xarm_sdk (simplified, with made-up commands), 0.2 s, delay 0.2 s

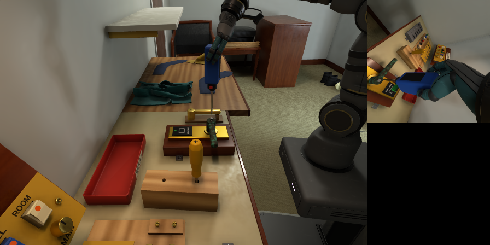R 438 -24 318, 43 -7 -90, 12 99 -2, 36, tips 14 14 104, 20 62 105, 4 62 106. Base. Camera 413 595 487, 16 -83 -53, -99 -17 -3
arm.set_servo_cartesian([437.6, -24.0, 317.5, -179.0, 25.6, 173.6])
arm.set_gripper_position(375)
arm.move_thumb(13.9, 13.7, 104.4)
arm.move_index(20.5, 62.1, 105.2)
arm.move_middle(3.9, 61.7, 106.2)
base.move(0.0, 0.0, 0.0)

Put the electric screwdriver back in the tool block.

arm.set_servo_cartesian([476.1, 71.0, 318.3, -178.9, 26.0, 177.8])
arm.set_gripper_position(217)
arm.move_thumb(17.4, 51.8, 89.6)
arm.move_index(18.6, 43.9, 100.1)
arm.move_middle(4.8, 42.5, 99.6)
base.move(-0.1, -0.1, 0.0)
